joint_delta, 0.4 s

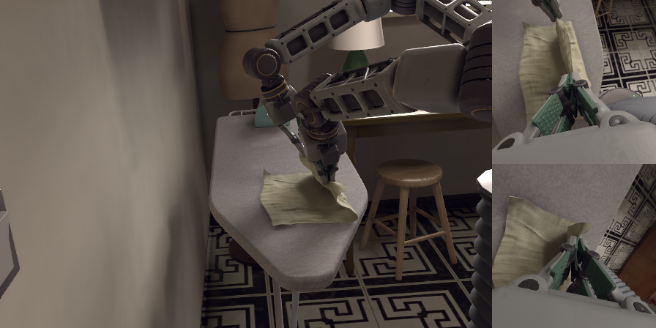R joints -29 126 11 95 126 -90 102, 454 -493 968, -40 1 -92, -92 2 40, 3. L joints 111 -4 -111 79 141 -45 154, 457 -299 976, -18 -56 -81, -98 2 20, 2. Torso joints 280. Camera 763 789 1415, -12 -93 -34, -99 15 -7

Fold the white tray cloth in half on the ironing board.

R496502502498501501500497 L498499501495501497498498
